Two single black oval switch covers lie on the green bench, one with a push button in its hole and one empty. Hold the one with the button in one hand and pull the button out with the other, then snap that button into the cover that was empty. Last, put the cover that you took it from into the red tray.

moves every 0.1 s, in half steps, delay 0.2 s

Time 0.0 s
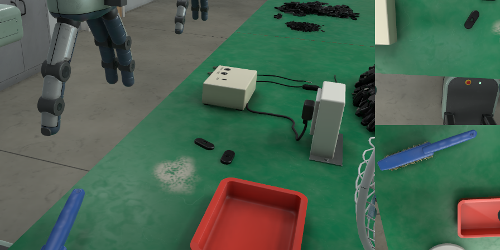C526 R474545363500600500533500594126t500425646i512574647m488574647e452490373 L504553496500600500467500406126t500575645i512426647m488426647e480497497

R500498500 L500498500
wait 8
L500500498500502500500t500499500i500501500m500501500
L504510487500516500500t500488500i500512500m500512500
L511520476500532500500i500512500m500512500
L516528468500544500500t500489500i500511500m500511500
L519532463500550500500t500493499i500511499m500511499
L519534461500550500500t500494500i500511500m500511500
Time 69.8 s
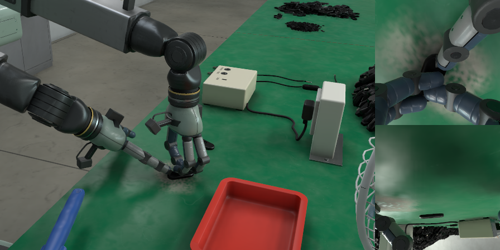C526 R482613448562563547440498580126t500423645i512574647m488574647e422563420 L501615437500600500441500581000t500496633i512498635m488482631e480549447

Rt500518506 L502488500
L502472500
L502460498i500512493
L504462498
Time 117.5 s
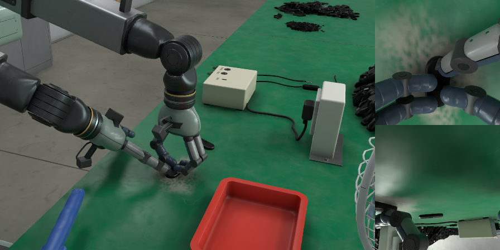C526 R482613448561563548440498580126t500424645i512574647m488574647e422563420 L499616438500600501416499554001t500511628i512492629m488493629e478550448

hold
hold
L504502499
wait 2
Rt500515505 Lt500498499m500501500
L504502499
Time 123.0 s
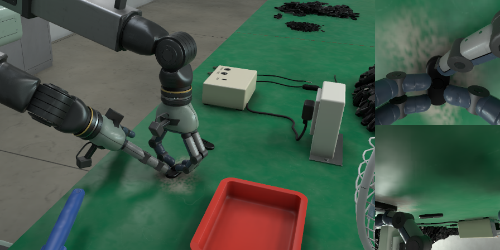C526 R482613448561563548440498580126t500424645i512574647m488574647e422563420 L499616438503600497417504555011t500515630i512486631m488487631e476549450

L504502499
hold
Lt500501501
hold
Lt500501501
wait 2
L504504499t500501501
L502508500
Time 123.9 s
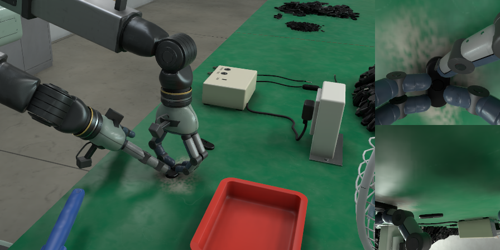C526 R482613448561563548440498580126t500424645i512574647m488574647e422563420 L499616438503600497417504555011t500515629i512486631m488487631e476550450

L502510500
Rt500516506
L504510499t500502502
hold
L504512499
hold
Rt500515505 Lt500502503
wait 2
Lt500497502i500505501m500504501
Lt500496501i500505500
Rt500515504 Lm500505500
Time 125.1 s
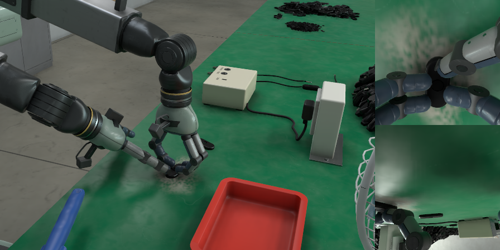C526 R482613448561563548440498580126t500424646i512574647m488574647e422563420 L499616438503600497417504555010t500514629i512487630m488487630e476550450

Rt500514504 Lt500497501m500505500
Lt500502501i500500501m500505500
Lm500504500
Lt500500499i500502499m500499500
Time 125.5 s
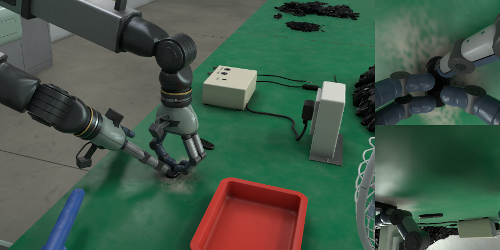C526 R482613448561563548440498580126t500424645i512574647m488574647e422563420 L499616438503600497417504555004t500511629i512489631m488492630e476550450

Rt500515505 Lt500498499i500503499m500500499
Lt500496499i500503499m500500499
L502512500
hold
Li500504499
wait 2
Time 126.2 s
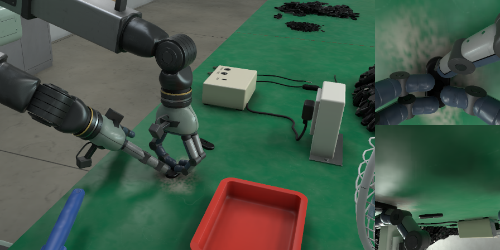C526 R482613448561563548440498580126t500424645i512574647m488574647e422563420 L499617438503600497417505555002t500511628i512489630m488494629e476550450

hold
Rt500516505
hold
hold
L504514499
hold
L504512499
Rt500516506
hold
hold
hold
Rt500516505
hold
hold
Rt500515505
L504514501
hold
L504512501
hold
hold
Rt500514504
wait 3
L506512503
hold
Rt500515505
hold
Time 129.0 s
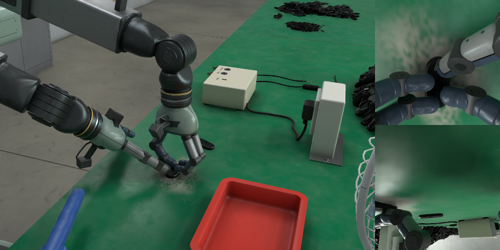C526 R482613448561563548440498580126t500424645i512574647m488574647e422563420 L499617438503600497417504555002t500511628i512489630m488494629e476550450

hold
L506514503
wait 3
Rt500516506 L506512503
hold
hold
Rt500516505
hold
hold
Rt500515505
hold
hold
Lt500496498i500506498m500502499
Lt500494498i500507498m500503499
hold
L507512505
hold
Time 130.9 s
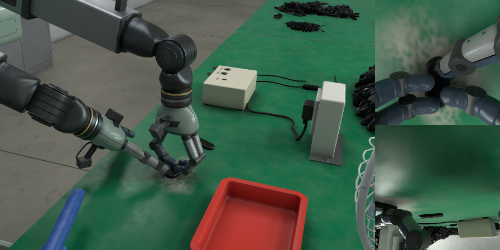C526 R482613448561563548440498580126t500424645i512574647m488574647e422563420 L499617438503600497417504555002t500511628i512489630m488496628e476550450

hold
hold
Rt500514505
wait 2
Lt500491496i500511496m500503499
Lt500490495i500512495m500504498
hold
Lt500490495
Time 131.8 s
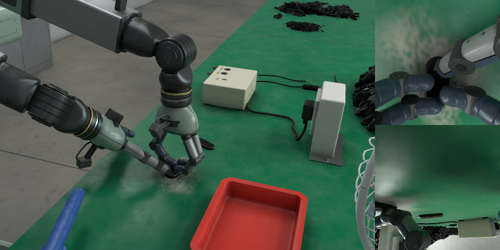C526 R482613448561563548440498580126t500424645i512574647m488574647e422563420 L499616438503600497417505555000t500511628i512489630m488499627e476550451

Rt500514504 Lm500502499
hold
hold
hold
Rt500515505
L509512505
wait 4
Rt500516505
hold
Rt500516506
hold
hold
hold
L509510505
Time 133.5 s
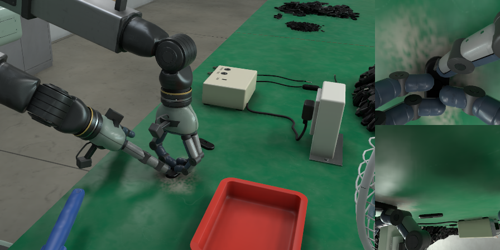C526 R482613448561563548440498580126t500424646i512574647m488574647e423563420 L499616438503600497417504555000t500511628i512489630m488500627e476550451

hold
Lt500489494i500513494
hold
Rt500515505
hold
hold
L511510507
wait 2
Rt500514504
hold
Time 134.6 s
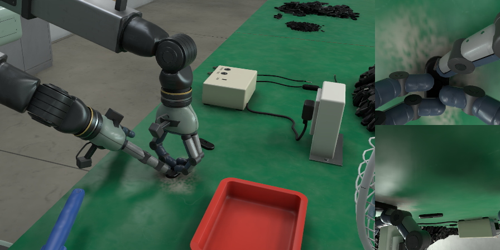C526 R482613448561563548440498580126t500424645i512574647m488574647e422563420 L499616438503600497417504555000t500510628i512489630m488500627e476550451

hold
hold
L509508507
hold
Rt500515505
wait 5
L511506507
hold
hold
hold
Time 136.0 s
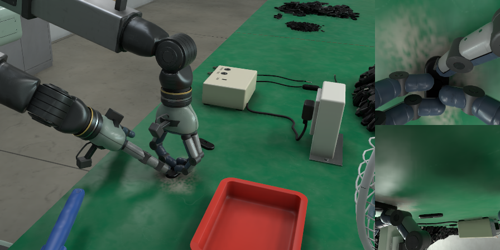C526 R482613448561563548440498580126t500424645i512574647m488574647e422563420 L499616438503600497417504555000t500510628i512488631m488500627e476550451

Rt500516506
hold
hold
hold
hold
Rt500515505
hold
hold
hold
hold
Rt500514504 L511504505
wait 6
L511504507
hold
Rt500515505
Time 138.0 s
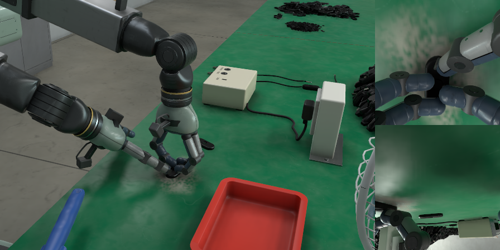C526 R482613448561563548440498580126t500424645i512574647m488574647e422563420 L499616438503600497417504555000t500510629i512489631m488500627e476550451

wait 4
L509502507
hold
hold
Li500514492
hold
hold
hold
L511502505
hold
Rt500516506
hold
hold
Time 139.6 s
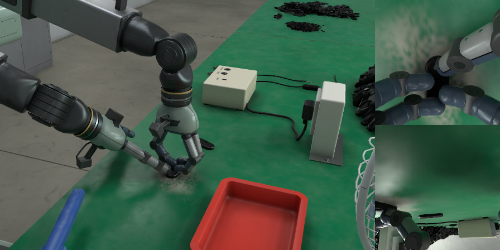C526 R482613448561563548440498580126t500424646i512574647m488574647e422563420 L499616438503600497417504555000t500510629i512489631m488500627e476550451

hold
Rt500515505
hold
hold
hold
L511500507
Rt500514504
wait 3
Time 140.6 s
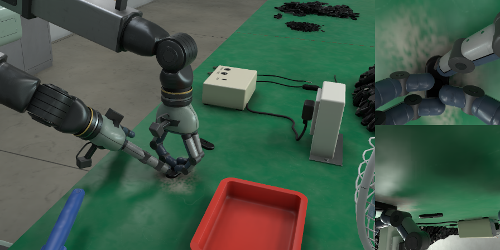C526 R482613448561563548440498580126t500424645i512574647m488574647e422563420 L499616438503600497417504555000t500510629i512489631m488500627e476550451

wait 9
L511498505
hold
hold
Lt500489493i500515491m500503498
hold
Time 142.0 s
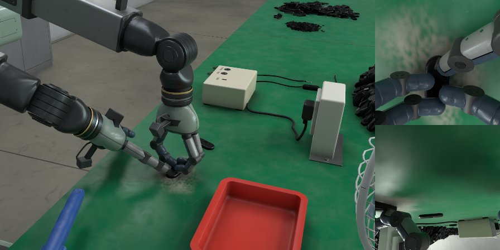C526 R482613448561563548440498580126t500424645i512574647m488574647e422563420 L499616438503600497417504555000t500510629i512489631m488500627e476550451

hold
Rt500515505
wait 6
L511498507
hold
hold
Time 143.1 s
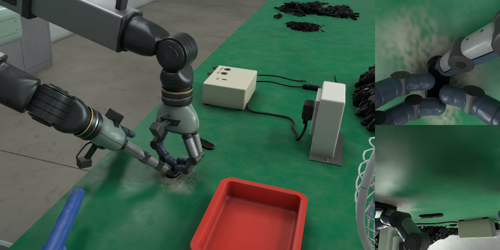C526 R482613448561563548440498580126t500424645i512574647m488574647e422563420 L499616438503600497417504555000t500511630i512489632m488501627e476550451

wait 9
Rt500515506
hold
hold
Rt500515505 L511496507
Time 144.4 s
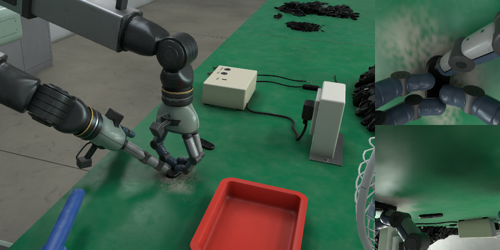C526 R482613448561563548440498580126t500424646i512574647m488574647e422563420 L499616438503600497417504555000t500511630i512489632m488501627e476550451

hold
Rt500514505
Rt500514504
hold
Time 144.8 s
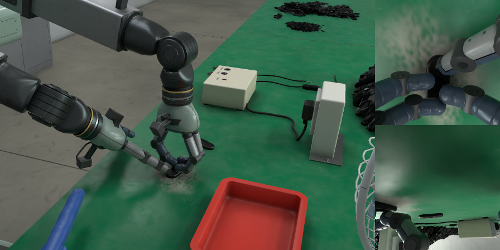C526 R482613448561563548440498580126t500424646i512574647m488574647e422563420 L500615438503600497417504555000t500511630i512489632m488501627e476549451

Rt500513504
hold
hold
L509500505
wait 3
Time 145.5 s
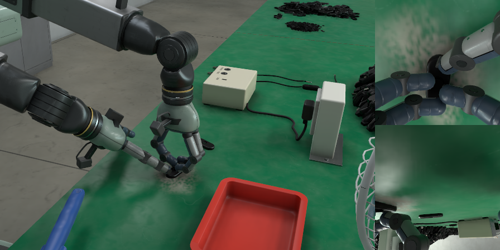C526 R482613448561563548440498580126t500424645i512574647m488574647e422563420 L500615438503600497417504555000t500511630i512489632m488501627e476549451

hold
hold
hold
Rt500513504 L511500505
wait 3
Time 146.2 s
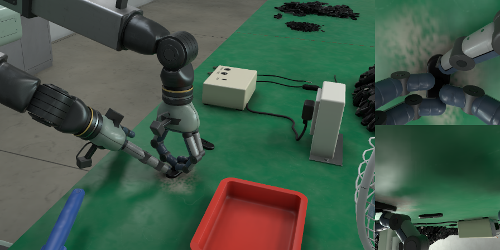C526 R482613448561563548440498580126t500424645i512574647m488574647e422563420 L500615438503600497417504555000t500511630i512489632m488501627e476549451

hold
Lt500492495i500505499m500504498
hold
Rt500514505 L502500500m500505499
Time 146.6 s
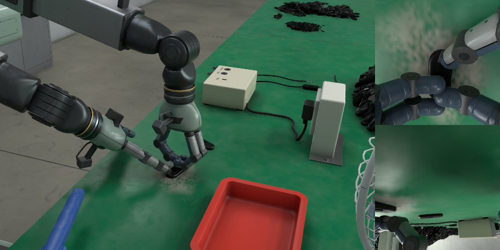C526 R482613448561563548440498580126t500424645i512574647m488574647e422563420 L501615439503600497417504555000t500505627i512499628m488500627e477549451

Lt500492495i500505498
Lm500505498
L497486492502500504500t500495496i500502499m500501499
L490464483505500507500t500506500i500491502m500490502
L488458481507498507500t500515502i500482503m500485502
Rt500515505 L492470487t500517502i500484502m500481503
Li500486501m500485502
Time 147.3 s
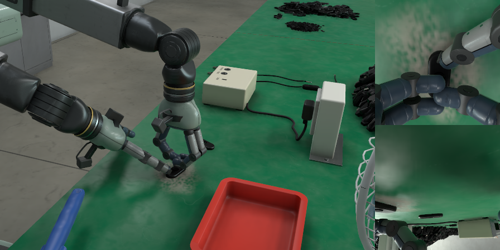C526 R482613448561563548440498580126t500424645i512574647m488574647e422563420 L499612438501600499417502555000t500507627i512496628m488496628e477545449

hold
Li500496500m500496500
Lm500499500
hold
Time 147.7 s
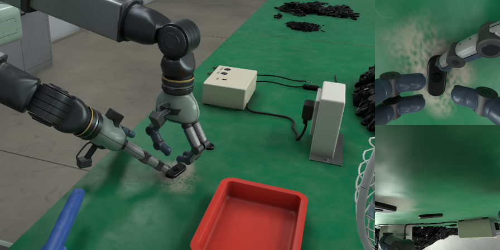C526 R482613448561563548440498580126t500424645i512574647m488574647e422563420 L498609437500600500416500554025t500522629i512479630m488479631e477544447

Lt500499500
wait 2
L507526505496504497500t500495500i500505500m500505500
L509548509493506493500
Rt500516506 L507548509m500505500
Lt500497500i500505500m500504500
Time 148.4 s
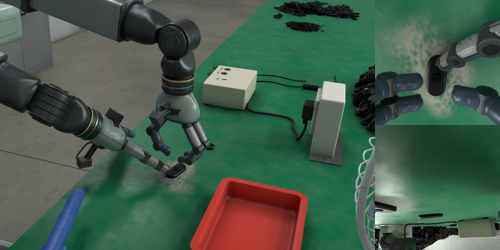C526 R482613448561563548440498580126t500424645i512574647m488574647e422563420 L499611437501600499417501555022t500520629i512481630m488481630e476546449

Lm500503500
L504504499t500502500i500500501m500501500
Rt500515505 Lt500498498i500502499m500503499
Lt500498500i500501500m500501500
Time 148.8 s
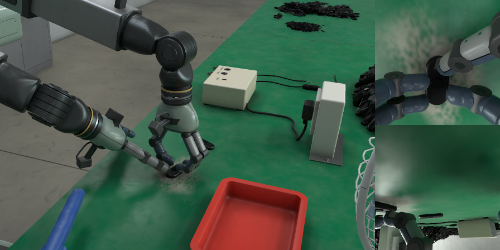C526 R482613448561563548440498580126t500424646i512574647m488574647e422563420 L499615438503600497418504556015t500517629i512485631m488486630e476549450

Lt500497499i500503499m500502499
Lt500495498i500505498m500504498
Rt500514505 Lt500500501i500500501m500500501
Lm500499501
Rt500514504
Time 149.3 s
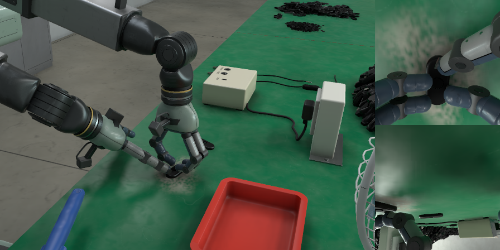C526 R482613448561563548440498580126t500424646i512574647m488574647e422563420 L499615438503600497418504556009t500514628i512488630m488488630e476549450

hold
Li500499500
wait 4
L502504500
L502508500
L502510500
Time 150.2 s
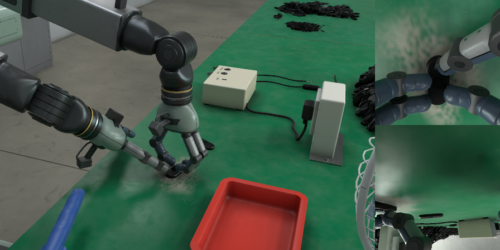C526 R482613448561563548440498580126t500424645i512574647m488574647e422563420 L499615438503600497418504556011t500515630i512486631m488487630e476549450

L504510499
L504510498
L504512498
L502500500
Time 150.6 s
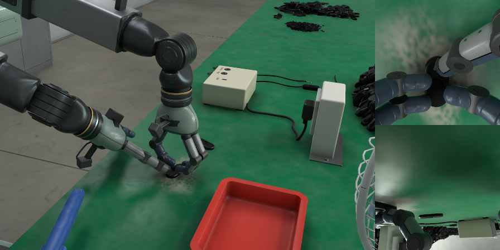C526 R482613448561563548440498580126t500424645i512574647m488574647e422563420 L499616438503600497418504556010t500514629i512487630m488487630e476550450

Rt500515505 L502500500
Lm500499501
hold
Lt500501501
hold
L504504498t500501501
L504508498
L504510498
L504512499
hold
Lt500501502
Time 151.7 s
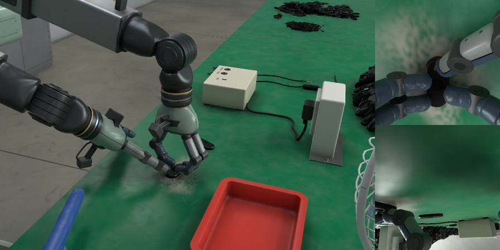C526 R482613448561563548440498580126t500424645i512574647m488574647e422563420 L499616438503600497418504556011t500515629i512487631m488486630e476550450

Rt500516506
L502512500
hold
hold
Lt500502503
Rt500515505
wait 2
Lt500497501i500505500m500505500
hold
Lt500497501
Rt500514504 Lt500500501i500499501m500504501
Lt500502501m500504501
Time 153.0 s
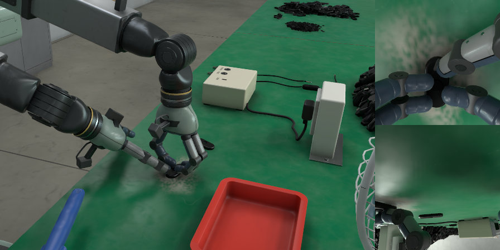C526 R482613448561563548440498580126t500424646i512574647m488574647e422563420 L499616438504600497418504556005t500512628i512489630m488489630e476550450

L504514499m500504501
Lt500500501i500501500m500499500
Lt500498500i500502500m500499500
L502512500t500497499i500503499m500500499
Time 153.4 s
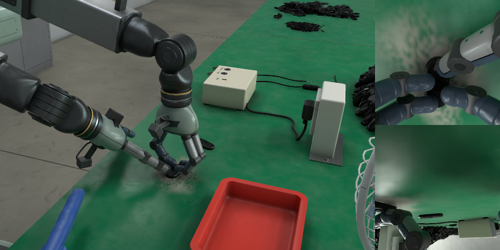C526 R482613448561563548440498580126t500424645i512574647m488574647e422563420 L499616438504600497418505556003t500512628i512489630m488494630e476550450

Lt500497499
hold
Rt500515505 L504512499m500501500
hold
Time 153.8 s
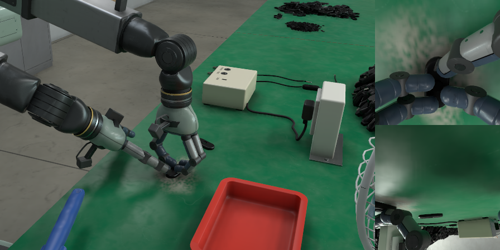C526 R482613448561563548440498580126t500424645i512574647m488574647e422563420 L499617438503600497418505556003t500511628i512489629m488494629e476550450

L504514499
hold
hold
L504512499
hold
hold
Rt500516506 Lt500495499i500505499m500502499
Li500506498
hold
Lt500495498
L504514498
Rt500515505
hold
L504512499
hold
hold
Rt500515504 L504506499
Rt500514504 L504510499
hold
hold
hold
Rt500515505
hold
hold
hold
L502508500
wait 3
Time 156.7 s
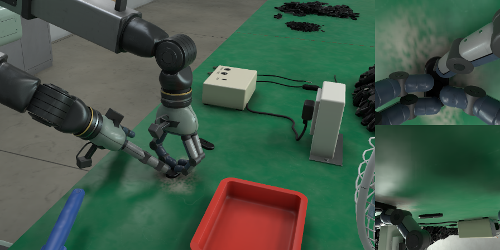C526 R482613448561563548440498580126t500424645i512574647m488574647e422563420 L499617438503600497418505556001t500511628i512488630m488497628e476550450

hold
Rt500516505 Li500507498m500501500
hold
Lt500495498
hold
hold
Rt500516506 L504508498
L504506498
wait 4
Rt500515505
hold
hold
hold
Rt500515504 L502504500
hold
Rt500514504 Lt500494498i500508497m500501500
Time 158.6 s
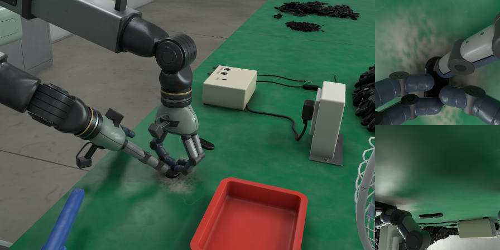C526 R482613448561563548440498580126t500424646i512574647m488574647e422563420 L499616438503600497418504556001t500511628i512489630m488497628e476550450

hold
hold
hold
Rt500515505
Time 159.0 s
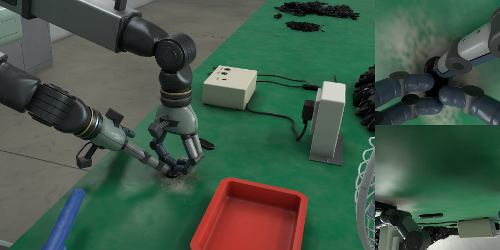C526 R482613448561563548440498580126t500424645i512574647m488574647e422563420 L499616438503600497418504556000t500510629i512489631m488498628e476550450

L504504499
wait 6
L504502498
hold
Rt500516506 Lt500494497i500509496m500501500
Lt500495497
Lt500497498i500507497m500499501
L502504500t500498499i500506497m500498501
hold
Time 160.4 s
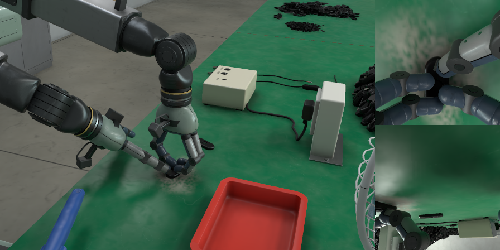C526 R482613448561563548440498580126t500424645i512574647m488574647e422563420 L499616438503600497418504556000t500510629i512489631m488498628e476550450

Rt500515505
Lt500497498i500507497
Lt500496498m500501500
Lt500495497i500508496
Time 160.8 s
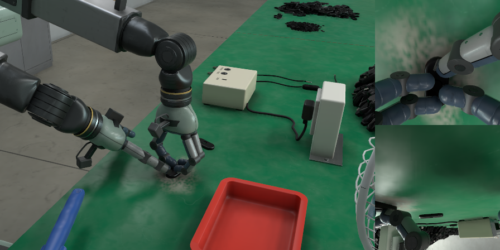C526 R482613448561563548440498580126t500424646i512574647m488574647e422563420 L499616438503600497418504556000t500510629i512489631m488497629e476550450

Rt500514505 Lt500494497m500502499
L504502499t500494496i500509495
Rt500514504 Lm500502499
hold
Lt500496497i500508496m500500501
Lt500497499i500506497m500498501
hold
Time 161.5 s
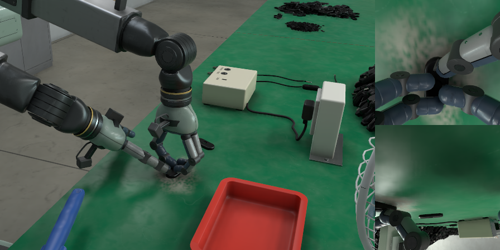C526 R482613448561563548440498580126t500424645i512574647m488574647e422563420 L499616438503600497418504556000t500510629i512489631m488499628e476550450

hold
Lt500497498
Lt500496498i500507497
L502502500t500497498i500506497
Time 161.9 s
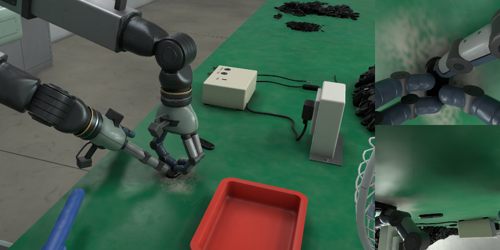C526 R482613448561563548440498580126t500424645i512574647m488574647e422563420 L499616438503600497418504556000t500510630i512489631m488497629e476550450

hold
Lt500496498i500507497m500501500
Lt500497498i500506497m500499500
hold
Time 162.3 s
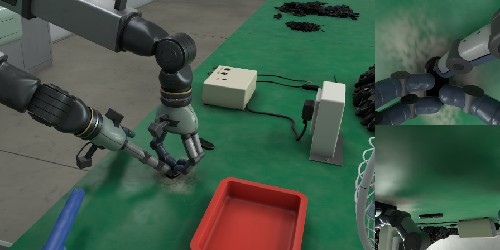C526 R482613448561563548440498580126t500424645i512574647m488574647e422563420 L499616438503600497418504556000t500510630i512489631m488497629e476550450

Rt500515505
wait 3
L504500498
hold
hold
